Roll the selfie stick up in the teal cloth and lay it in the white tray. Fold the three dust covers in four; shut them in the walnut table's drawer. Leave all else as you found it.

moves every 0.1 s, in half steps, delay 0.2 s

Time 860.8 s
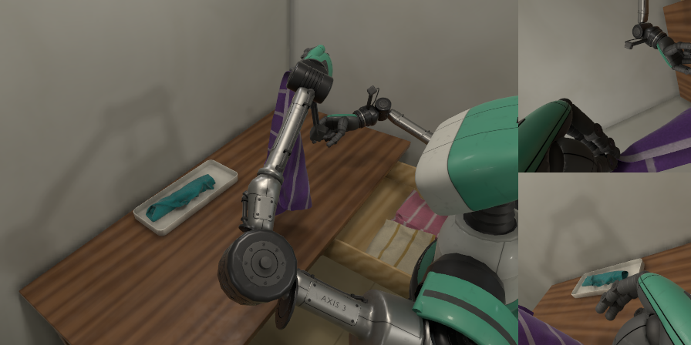C537 R542673515445534424419500558037t515521624i524573625m506572625r490540566l479539559e647677480 L518596466450534580415500447000t515458624i523453625m506456624r490457556l478458551e497609343

R492498502500492500500 L509500496500528500500
R491500504501492498500 L509500496500530500500
R491500504501492498500 L508500498500530500500
R494498503500492500500 L508498498500528500500
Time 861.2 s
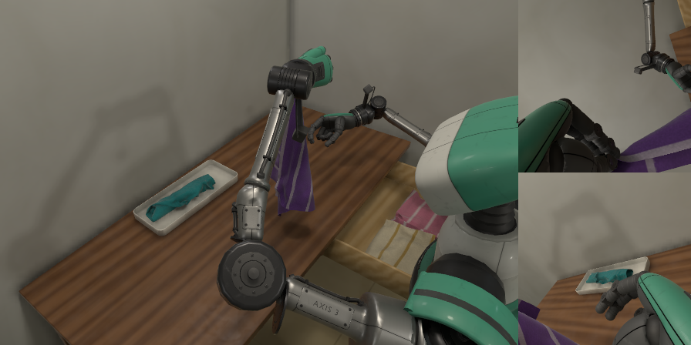C537 R541673515449534421416500554037t515521624i524573625m507572625r490540566l479539559e643676482 L520596465468534589406500466000t515458624i523453625m506456624r490457556l478458551e495617346

R494498503500494500500 L510498499499528502500e503516523
R494498503500494500500 L508498498499528502500
R495500502500494500500 L509498496500528500500
R495500502500494500500 L508500498500528500500
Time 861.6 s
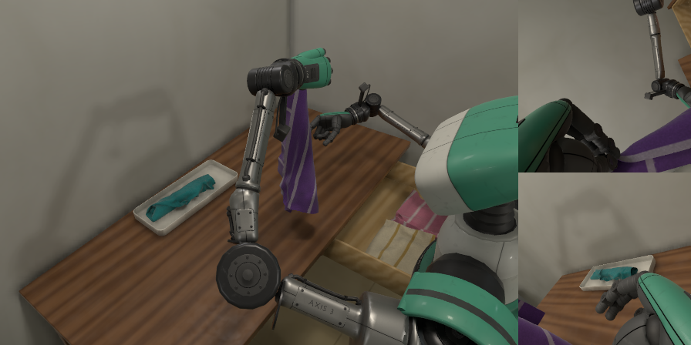C537 R539673516454534418413500549037t515521624i524573625m507572625r490540566l479539559e638675484 L523596465488534593401500488000t515458624i523453625m506456624r490457556l478458551e495623351

R495500502500494500500 L510500499500528500500
R494498503502496501500 L510500499500528500500
R495500502500496500500 L510498499500528500500
R497498501500496500500 L510498499500528500500
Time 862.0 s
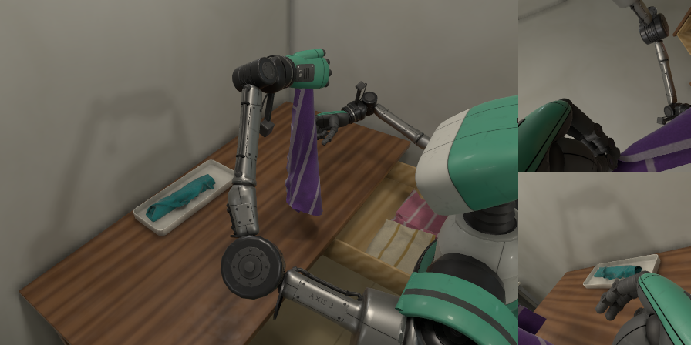C537 R538673517458534416410500545037t515521624i524573625m507572625r490540566l479539559e634675485 L526595465508534594400500509000t515458624i523453625m506456624r490457556l478458551e497625358

R499498502 L510500499500528500500
R499500502500498500500 L510500499499528502500
R498500499500498500500 L509498500499526502500e524480532
R498498499 L509498500500524500500e523480529
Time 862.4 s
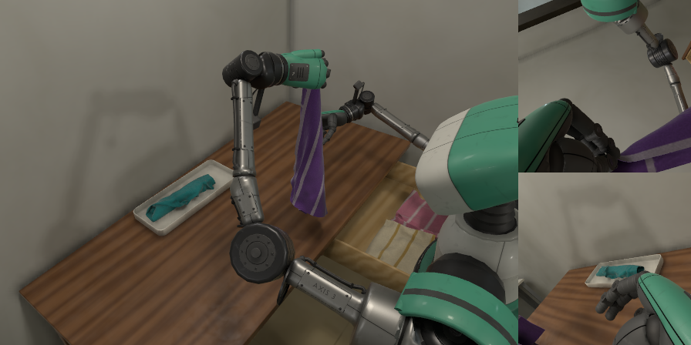C537 R537673517460534415409500542037t515521624i524573625m507572625r490540566l479539559e631674485 L529595464528534590405500530000t515458624i523453625m506456624r490457556l478458551e500626365

L507498499500520500500
L505496498500512500500
L503500499500506500500
hold
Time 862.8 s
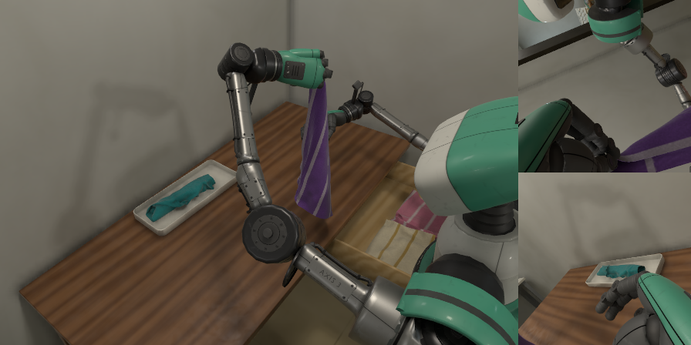C537 R537673517461534414409500541037t515521624i524573625m507572625r490540566l479539559e630674486 L531595464545534583412500548000t515458624i523453625m506456624r490457556l478458551e506622372

hold
L498498499
hold
hold
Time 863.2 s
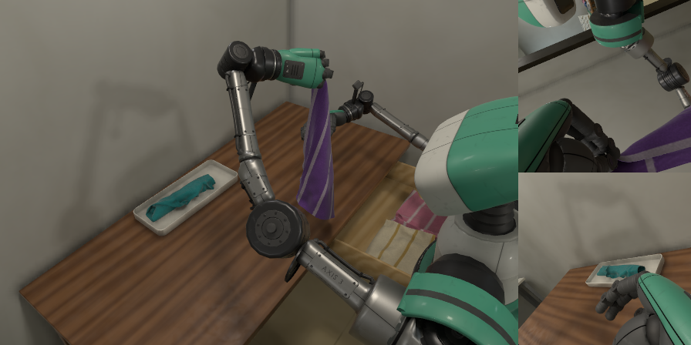C537 R537673517461534415409500542037t515521624i524573625m507572625r490540566l479539559e630674486 L531595464546534582413500549000t515458624i523453625m506456624r490457556l478458551e506622373

hold
hold
hold
hold
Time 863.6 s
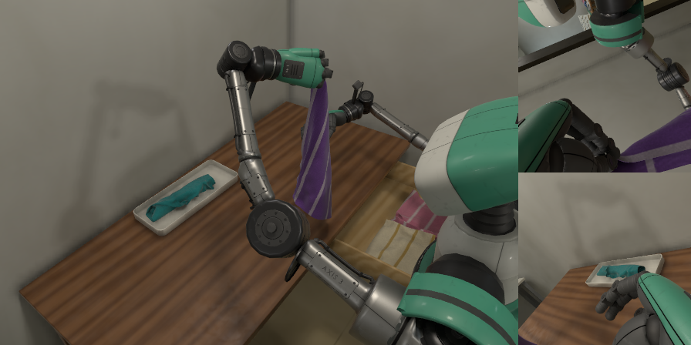C537 R537673517461534415409500542037t515521624i524573625m507572625r490540566l479539559e631674486 L531595464546534582413500549000t515458624i523453625m506456624r490457556l478458551e507621373

hold
hold
hold
hold
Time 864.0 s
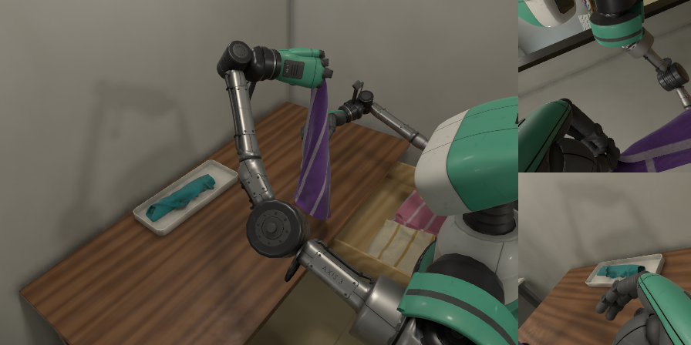C537 R537673517461534415409500542037t515521624i524573625m507572625r490540566l479539559e630674486 L531595464546534582413500549000t515458624i523453625m506456624r490457556l478458551e507621373

hold
hold
hold
hold
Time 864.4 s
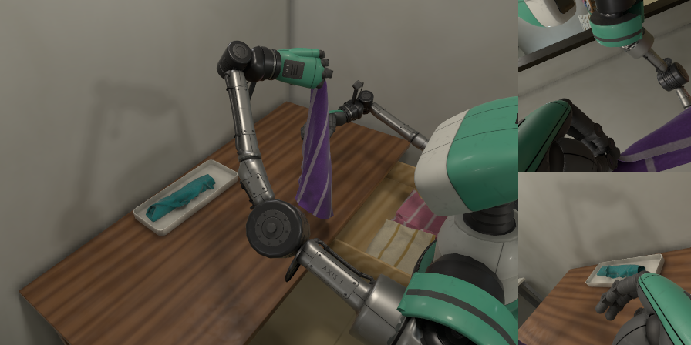C537 R537673517461534415409500542037t515521624i524573625m507572625r490540566l479539559e630674486 L531595464546534582413500549000t515458624i523453625m506456624r490457556l478458551e507621373

hold
hold
hold
hold
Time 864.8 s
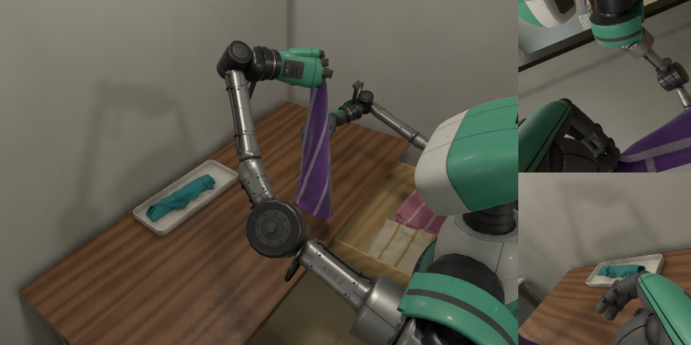C537 R537673517461534415409500542037t515521624i524573625m507572625r490540566l479539559e630674486 L531595464546534582413500549000t515458624i523453625m506456624r490457556l478458551e507621373

hold
hold
hold
hold
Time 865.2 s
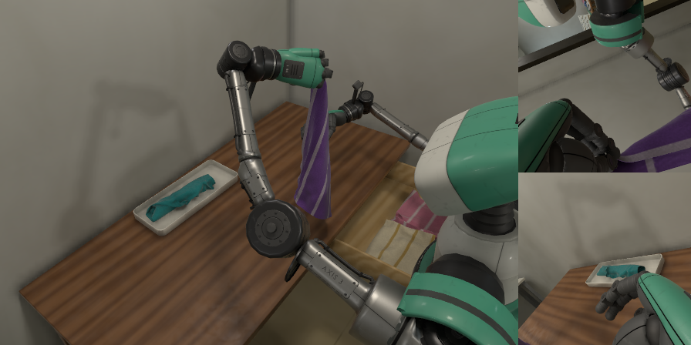C537 R537673517461534415409500542037t515521624i524573625m507572625r490540566l479539559e630674486 L531595464546534582413500549000t515458624i523453625m506456624r490457556l478458551e507621373

hold
hold
hold
hold
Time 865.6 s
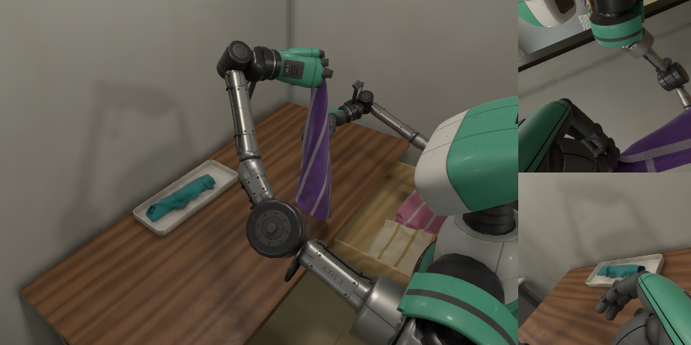C537 R537673517461534415409500542037t515521624i524573625m507572625r490540566l479539559e630674486 L531595464546534582413500549000t515458624i523453625m506456624r490457556l478458551e507621373

hold
hold
hold
hold
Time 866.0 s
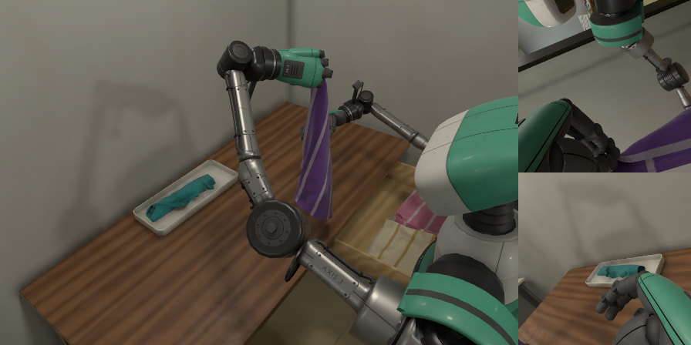C537 R537673517461534415409500542037t515521624i524573625m507572625r490540566l479539559e630674486 L531595464546534582413500549000t515458624i523453625m506456624r490457556l478458551e507621373

R499498493500496500500t500502501i500498500m500498500
R497496485500494500500t500503500
R494494474500494500500t501512498i499493499m500494499r500500498l500500498
R494492467500492500500t500502500i500498500m500499500r499500500l500500501e504498500
R493490464500490500500t499498500i500501500r500500501l500500501
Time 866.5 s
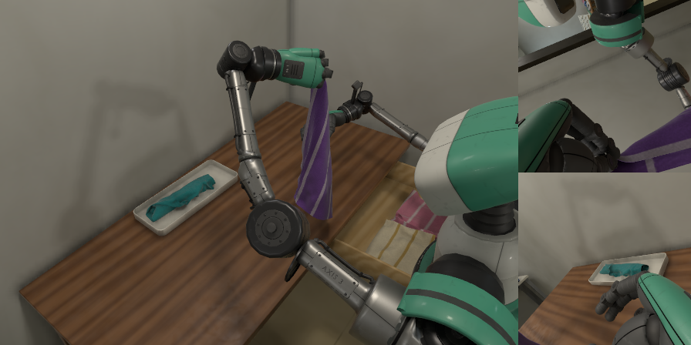C537 R537672515463534413408500539033t515523624i524571625m506571625r490540566l479539559e630674486 L531595464546534582413500549000t515458624i523453625m506456624r490457556l478458551e507621373

R491488463500488500500t499495501r500500501
R490490460500488500500
R490490460500490500500m500501500
R492492461500490500500
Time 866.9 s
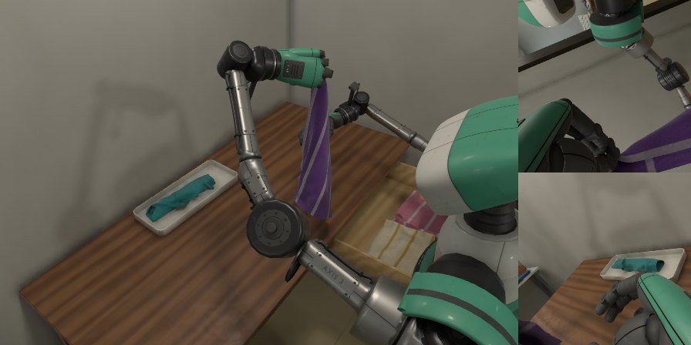C537 R535670507470534411405500532031t515524624i523570625m507570625r490540566l478539560e630675485 L531595464546534582413500549000t515458624i523453625m506456624r490457556l478458551e507621373

R493490464500490500500
R493490468499490502500
R495492476499492502500
R497496485500496500500
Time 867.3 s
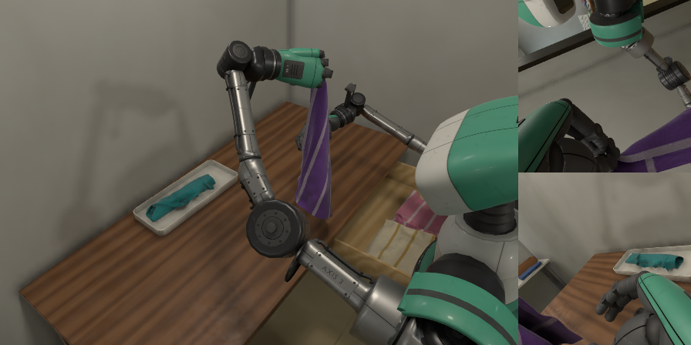C537 R533669499477534409403500524033t515523624i523571625m507570625r490540566l478539560e630676485 L531595464546534582413500549000t515458624i523453625m506456624r490457556l478458551e507621373

R498498492
hold
hold
hold
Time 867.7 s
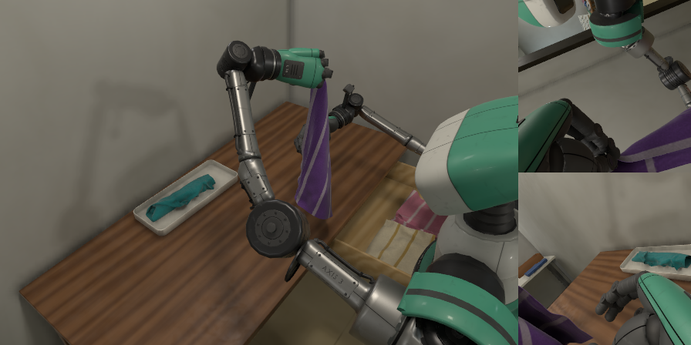C537 R533668496480534408402500522033t515523624i523571625m507570625r490540566l478539560e629676485 L531595464546534582413500549000t515458624i523453625m506456624r490457556l478458551e507621373

R500500496
R499502490
R497504485
R496506482
R496508479
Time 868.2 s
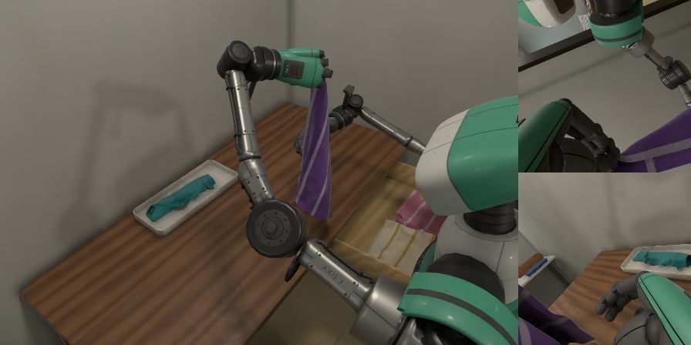C537 R532668494479534408402500522033t515523624i523571625m507570625r490540566l478539560e629676484 L531595464546534582413500549000t515458624i523453625m506456624r490457556l478458551e507621373

R497508477
R497508477
R496508479
R494508478
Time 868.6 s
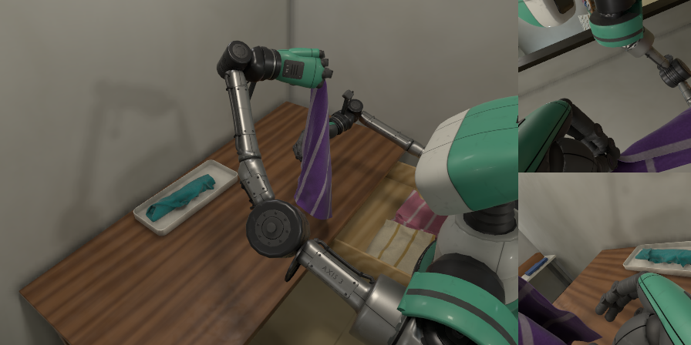C537 R531670489480534408402500522033t515523624i523571625m507571625r490540566l478539560e631679483 L531595464546534582413500549000t515458624i523453625m506456624r490457556l478458551e507621373

R494508478
R496506482
R499504486
R499502490
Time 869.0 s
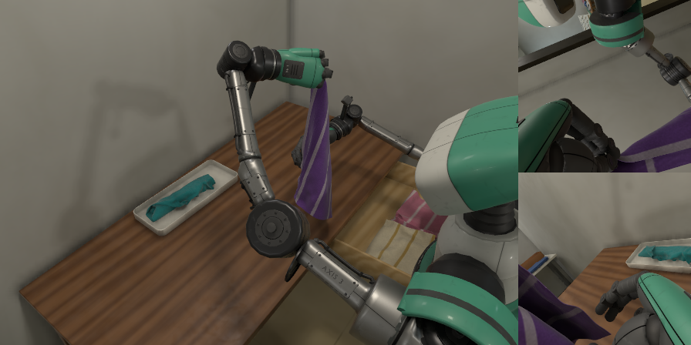C537 R530672485479534408402500522033t515523624i523571625m507571625r490540566l478539560e632680482 L531595464546534582413500549000t515458624i523453625m506456624r490457556l478458551e507621373

hold
hold
R500500500
hold
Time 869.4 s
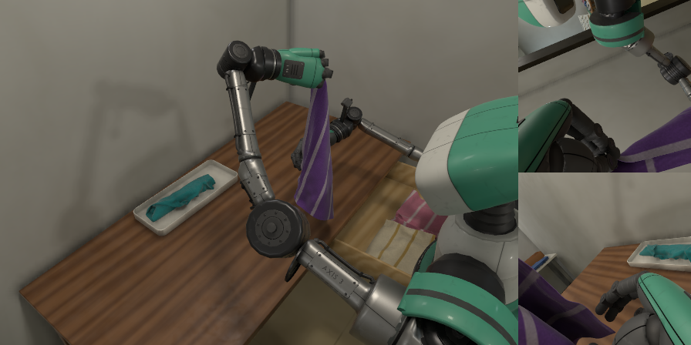C537 R530673484480534408402500522033t515523624i523571625m507571625r490540566l478539560e633681481 L531595464546534582413500549000t515458624i523453625m506456624r490457556l478458551e507621373

hold
hold
hold
hold
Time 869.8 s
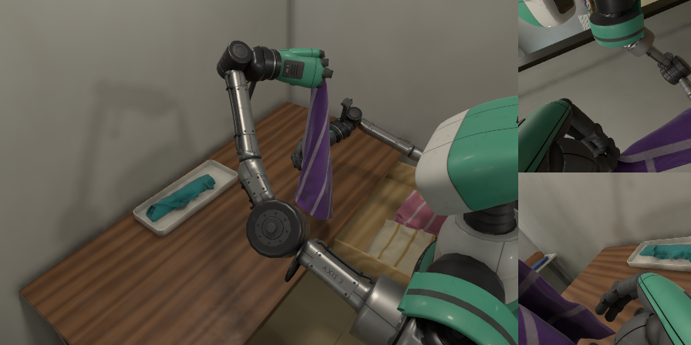C537 R530673484480534408402500522033t515523624i523571625m507571625r490540566l478539560e632681481 L531595464546534582413500549000t515458624i523453625m506456624r490457556l478458551e507621373

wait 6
R500498496t500505500i500495500m500496500
R499496493
Ri500495500m500496500
R499498497t500504500i500495500m500495500
Rt500504500i500495500
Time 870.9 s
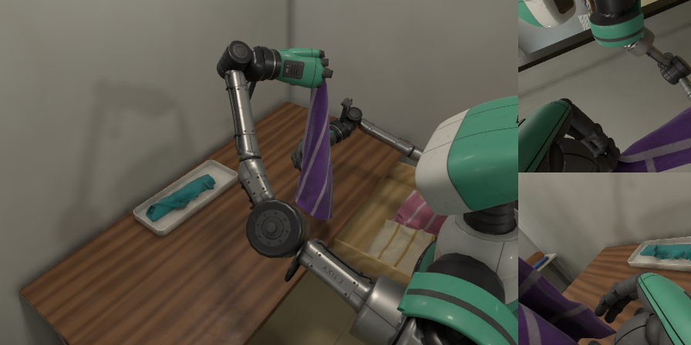C537 R530672483480534408402500522026t515527624i523567625m507568625r490540566l478539560e633681481 L531595464546534582413500549000t515458624i523453625m506456624r490457556l478458551e507621373

Ri500495500m500495500
Rt500504500i500495500m500495500
Rt500504500i500495500m500495500
Rt500504500i500495500m500495500
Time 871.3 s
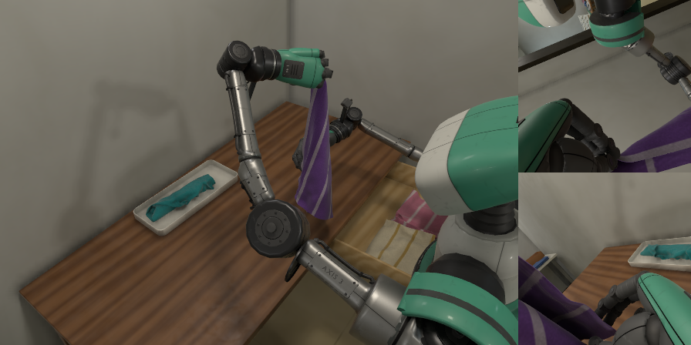C537 R530672483480534408402500522016t515531624i523561625m507562625r490540566l478539560e633681481 L531595464546534582413500549000t515458624i523453625m506456624r490457556l478458551e507621373

Rt500504500i500495500m500495500
Rt500504500i500494500m500495500
Rt500504500i500494500m500495500
Rt500504500i500494499m500495500
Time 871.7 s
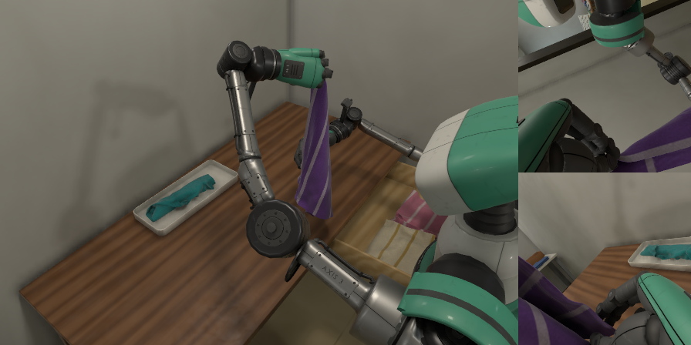C537 R530672483480534408402500522005t515536624i524555626m507556625r490540566l478539560e633681481 L531595464546534582413500549000t515458624i523453625m506456624r490457556l478458551e507621373

Rt499504500i500495499m500495500
Rt500505500m500495500
Rt500507500
Rt500508498i499496499m499496498
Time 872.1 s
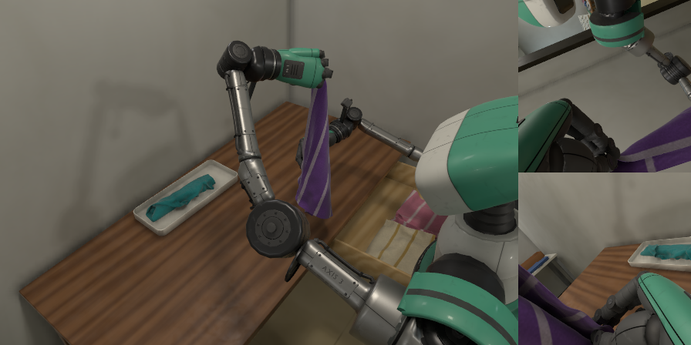C537 R530672483480534408402500522000t515538625i524550626m507551626r490540566l478539560e633681481 L531595464546534582413500549000t515458624i523453625m506456624r490457556l478458551e507621373

Rt501520492i497491496m498490494r500500498l501500498
Rt503530486i495486494m498484491r500500497
Rt504533484i494485493m498483490r500500497l501500497
Rm499485491r500500497l501500497
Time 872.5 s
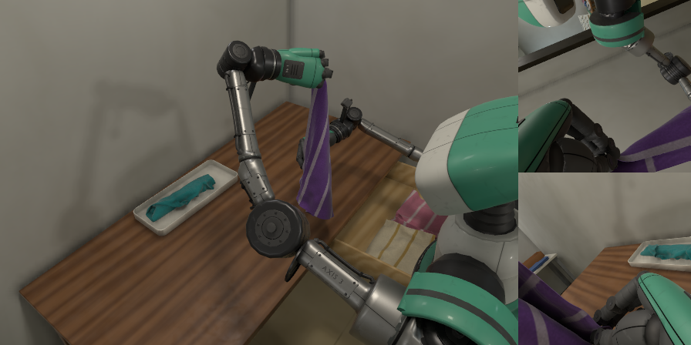C537 R530672483480534408402500522000t515539626i525548625m506550626r490540566l479539559e633681481 L531595464546534582413500549000t515458624i523453625m506456624r490457556l478458551e507621373

Rr500500497
Rr500500497l501500498
Rt504531485r500500497l500500498
Rl500500498
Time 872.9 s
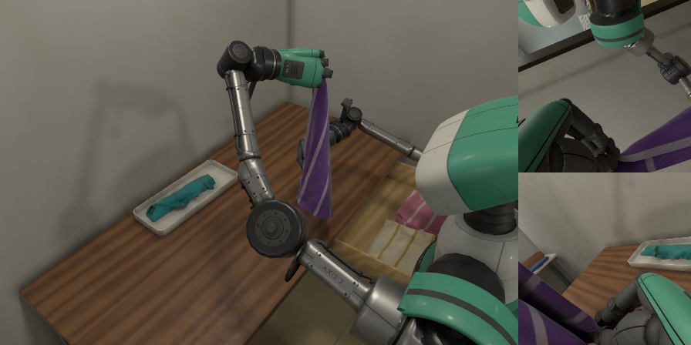C537 R530672483480534408402500522000t515540625i523548625m506548626r490540562l479539556e633681481 L531595464546534582413500549000t515458624i523453625m506456624r490457556l478458551e507621373

Rr500501497l500500498
Rl500501498
hold
Rr499501499l500501499
Rl500501499
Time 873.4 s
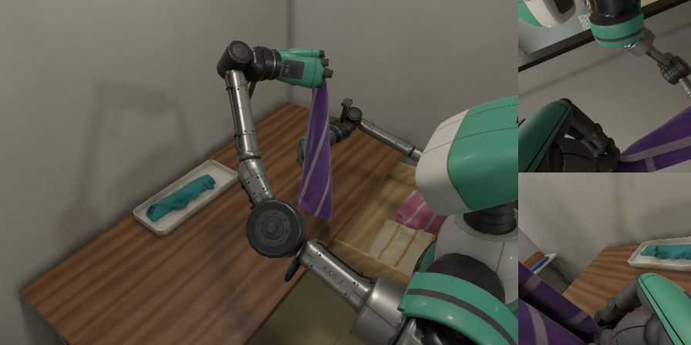C537 R530672483480534408402500522000t515540625i523548625m506548626r490541558l479539553e633681481 L531595464546534582413500549000t515458624i523453625m506456624r490457556l478458551e507621373

Rr500501499l500501499
Rr500501499l500501499
hold
Rr500501499
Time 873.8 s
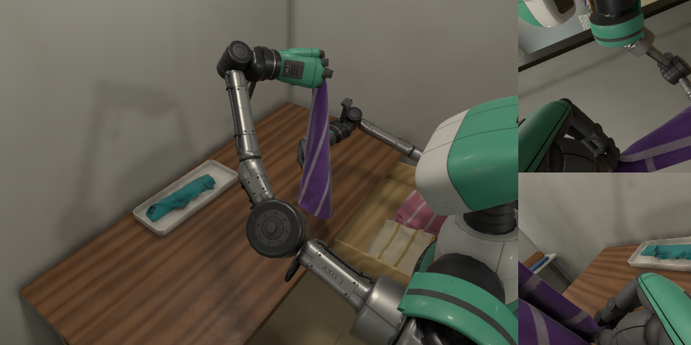C537 R530672483480534408402500522000t515540625i523548625m506548626r490542557l478541551e633681481 L531595464546534582413500549000t515458624i523453625m506456624r490457556l478458551e507621373

hold
R503496499502500501500 L497500494
R504490500506502501500 L493500484
R508480502511504501500 L483500472499500502500
R512472502516506504500e526480510 L475500458
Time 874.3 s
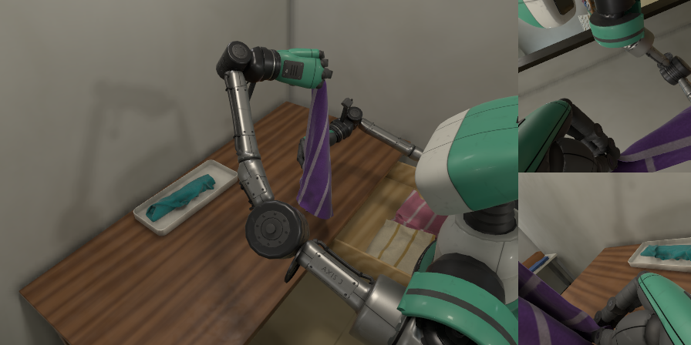C537 R530672483479535409402499522000t515540625i523548625m506548626r490543556l478541551e633681481 L531595463546534582413500549000t515458624i523453625m506456624r490457556l478458551e506621373

R517466503520508505500 L470500451499498502500
R518460501520508505500 L469500448
R518454501520508505500 L468502447497498501500e476512457
R517450498522508506500 L467506449e478510458
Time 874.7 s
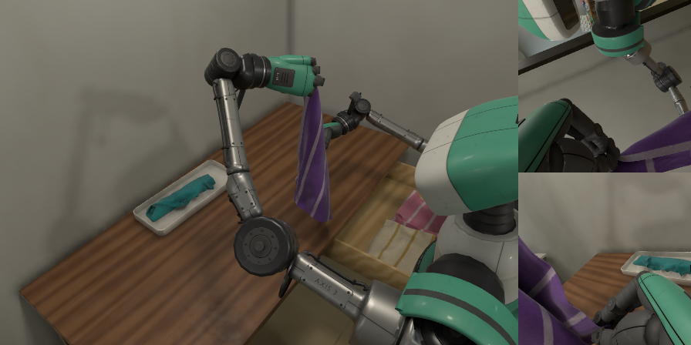C537 R532666484474546415404494526000t515540625i523548625m506548626r490543556l478541551e638677483 L525596454545535582412500548000t515458624i523453625m506456624r490457556l478458551e502624367

R515448494522508506500 L467508449e481516460
R514448492520508505500 L466510446497500501500e482516458
R512448491519508504500 L465510448497498501500
R510448490519508504500 L467514449
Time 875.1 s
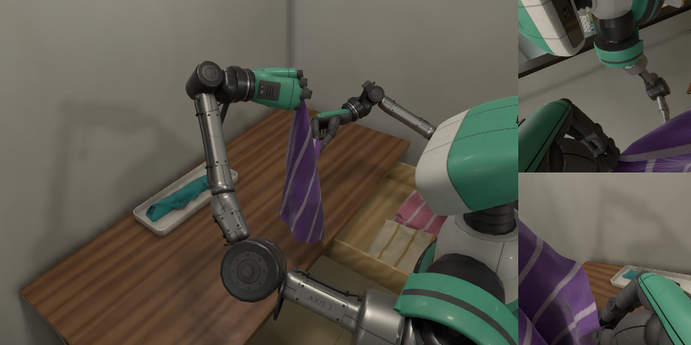C537 R536656483467558425406486531000t515540625i523548625m506548626r490543556l478541551e644671485 L517597443544536582412500547000t515458624i523453625m506456624r490457556l478458551e496627358

R509448489518508505500 L467516449
R506448485516506504500 L466518451497498501500
R504450484516506504500 L467520452
R504450484516506504500 L467522452496498503500e491512458
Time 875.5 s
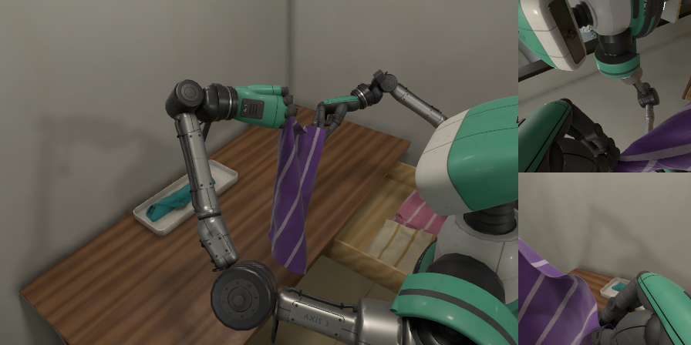C537 R538644481461567437409478534000t515540625i524548625m506548626r490543556l478541551e648663487 L509601431542538583411500545000t515458624i523453625m506456624r490457556l478458551e492632347

R503450483516506504500 L466524454e493512459
R502450480516506504500 L468526455e495516460
R501452478514506503500 L470530456497498501500
R499452477514506503500 L469530457
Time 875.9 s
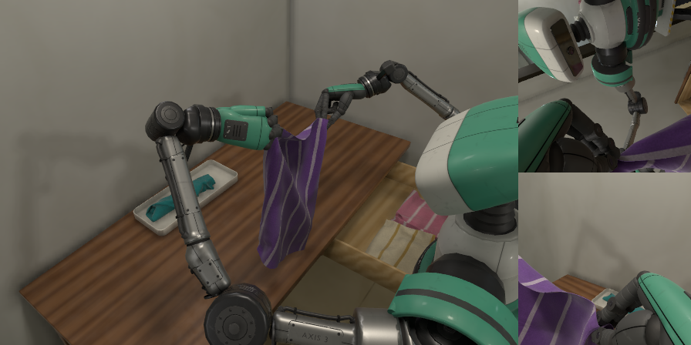C537 R538634478456572447411471535000t515541625i524548625m506548626r490543556l478541551e649658488 L502606421541539583410500544000t515458624i523453625m506456624r490457556l478458551e491635340

R499452477514506503500 L470532460497498501500
R497456477512506502500 L471534461497498501500
R497462480511504501500 L474534465496498503500
R497470485510504503500 L477530471
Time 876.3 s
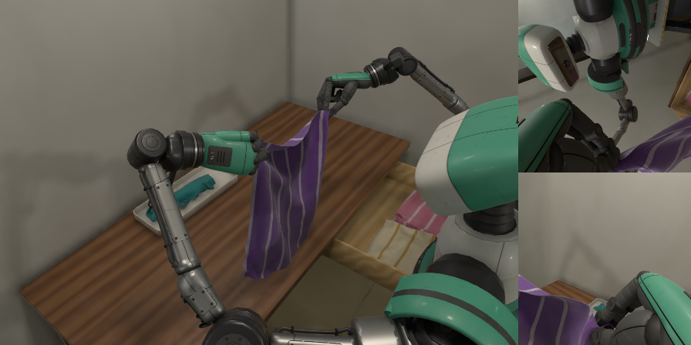C537 R538624473452577457413466535000t515541625i524548625m506548625r490543556l478541551e648651490 L495613412539540583409500542000t515458624i523453625m506456624r490457556l478458551e490639332

R499480490 L484522480
R501490494502500501500 L492512489
R501496498502500501500 L498504495
R500498500
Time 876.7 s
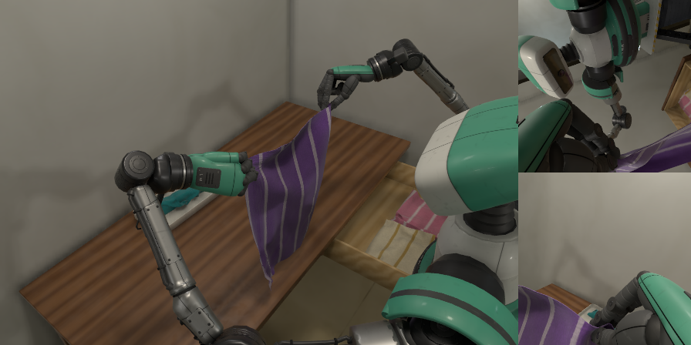C537 R537619471450578462414463535000t515541625i524548625m506548625r490543556l478541551e643649492 L491619407538542583409500542000t515458624i523453625m506456624r490457556l478458551e490643327

hold
hold
hold
hold
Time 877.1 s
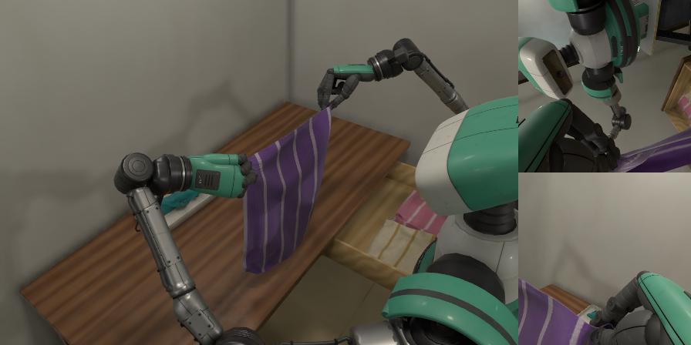C537 R537619470450578463414462535000t515541625i524548625m506548625r490543556l478541551e643649492 L491619406538542583409500542000t515458624i523453625m506456624r490457556l478458551e490643326

hold
hold
hold
hold
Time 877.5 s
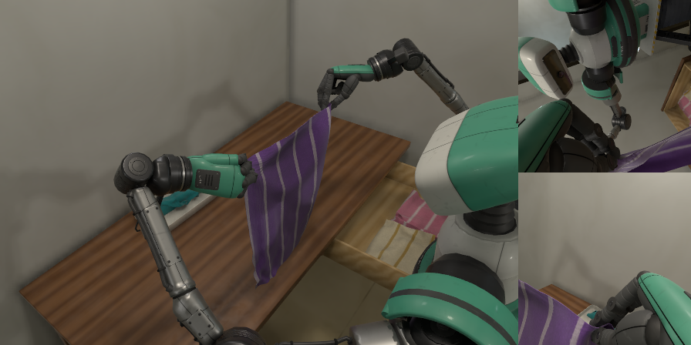C537 R537619471450578463414462535000t515541625i524548625m506548625r490543556l478541551e643649492 L491619406538542583409500542000t515458624i523453625m506456624r490457556l478458551e490643326

hold
hold
hold
hold
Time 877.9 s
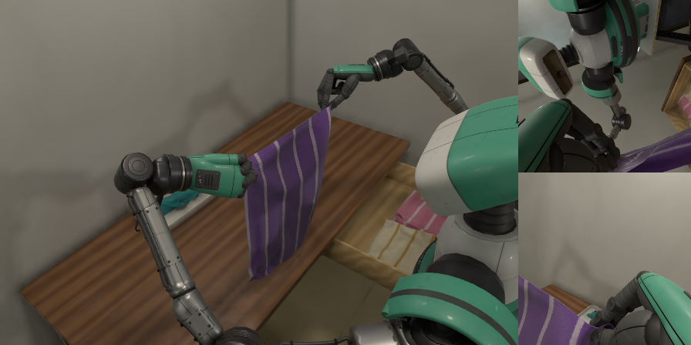C537 R537619470450578463414462535000t515541625i524548625m506548625r490543556l478541551e643649492 L491619406538542583409500542000t515458624i523453625m506456624r490457556l478458551e490643326

hold
hold
hold
hold
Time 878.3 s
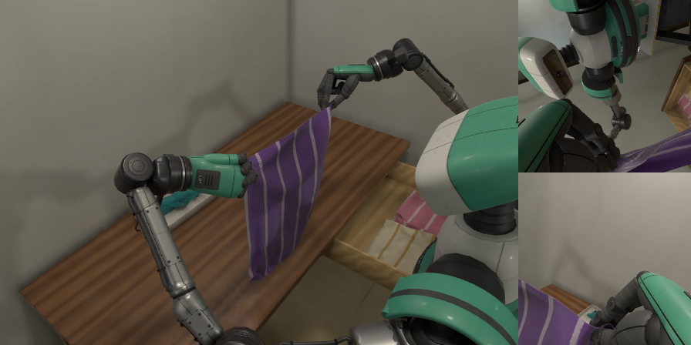C537 R537619470450578463414462535000t515541625i524548625m506548625r490543556l478541551e643649492 L491619406538542583409500542000t515458624i523453625m506456624r490457556l478458551e490643326

hold
hold
hold
hold
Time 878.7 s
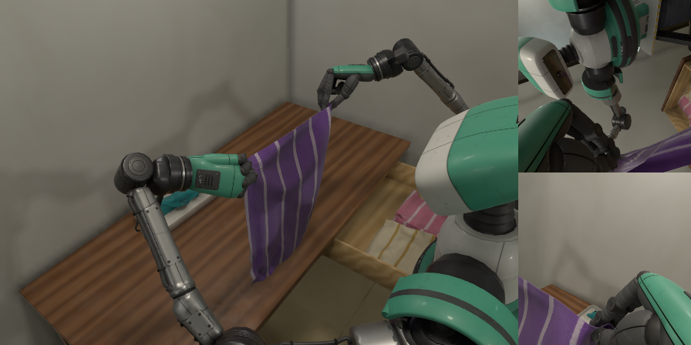C537 R537619470450578463414462535000t515541625i524548625m506548625r490543556l478541551e643649492 L491619406538542583409500542000t515458624i523453625m506456624r490457556l478458551e490643326

hold
hold
R503510499 L503508499497496501500e501500487
R504520497 L503520499e503506479
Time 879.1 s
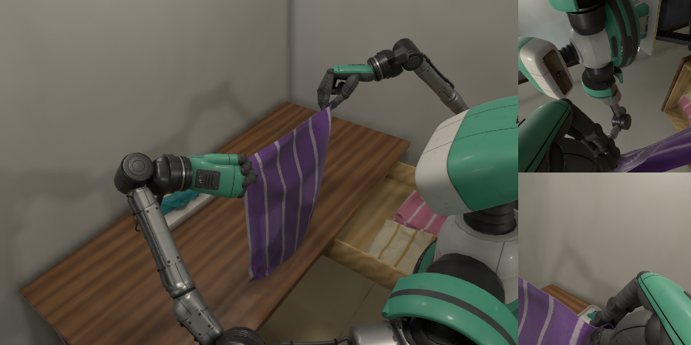C537 R537619470450578463414462535000t515541625i524548625m506548625r490543556l478541551e643649492 L491619406538542583409500542000t515458624i523453625m506456624r490457556l478458551e490643326

R506532497501500503500 L505532496497494501500
R506540497e555490483 L506540497496492503500
R504548497503500504500e547496483 L505544498495490502500
R501548498505502503500 L501546498495490502500
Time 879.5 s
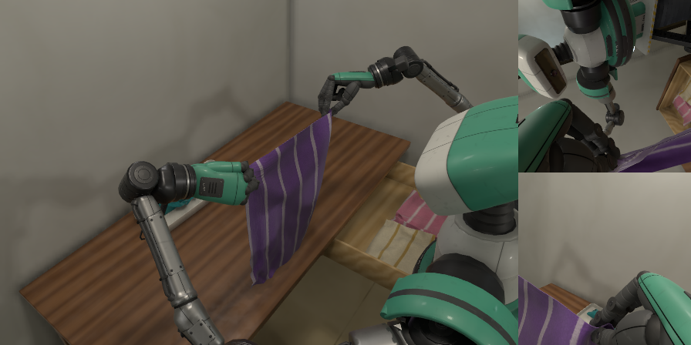C537 R538624470449578463415461535000t515541625i524548625m506548625r490543556l478541551e648649490 L491625406534544583407500538000t516458624i523453625m506456624r490457556l478458551e491645322

R494546503505504503500 L493546505495488502500
R483540509507506504500 L484540512495486502500
R476540514509506505500 L477538517495484502500
R472540517511508504500 L474534518495484502500
